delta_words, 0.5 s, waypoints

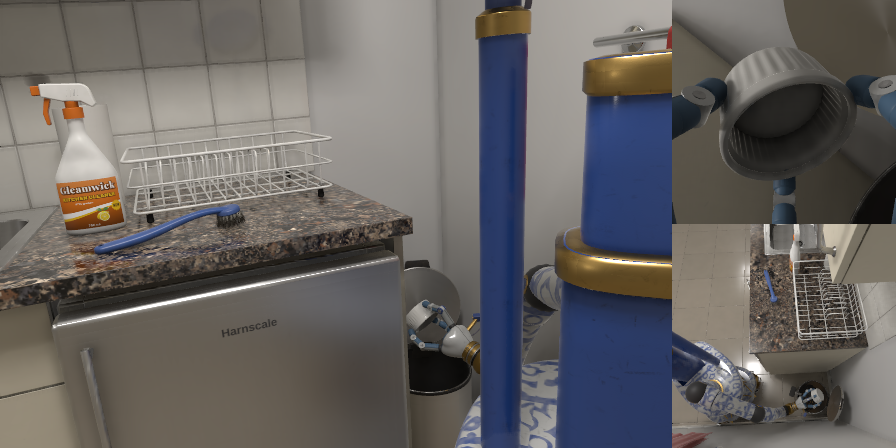R 195 635 1277, -64 -29 72, -12 95 27, 84, tips 0 -49 147, 46 26 147, -41 24 146. Camera 1133, -2 26 97, 100 8 0

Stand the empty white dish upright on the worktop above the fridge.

R left 47 up 115 near 6 tipaway 7 ccw 12 tipright 32 close 14t499514498i481489497m521487495
